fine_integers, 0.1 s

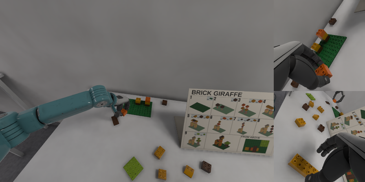R 177 -487 69, 0 0 -100, 62 78 0, 62, tips 15 8 125, 21 85 126, 4 85 125. L 523 90 83, -1 0 -100, -86 52 0, 25, tips 15 -26 125, 21 -66 125, 4 -67 126. Base. Head 2 42. Camera 151 3 574, 74 3 -67, 4 -100 0
17683,-48740,6950,10396,29636,8,6168,1468,845,12459,2103,8521,12568,378,8505,12527,52341,8981,8323,15401,-27300,14,2520,1518,-2621,12456,2106,-6628,12544,408,-6654,12553,0,0,0,357,7313

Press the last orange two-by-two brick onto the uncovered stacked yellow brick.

17677,-48746,6906,10400,29633,23,6225,1476,792,12458,2107,8539,12568,382,8549,12526,56752,6288,9039,17193,-26317,96,1056,1894,-6084,11029,2011,-4412,11744,402,-5335,12047,-2,0,4,373,7314
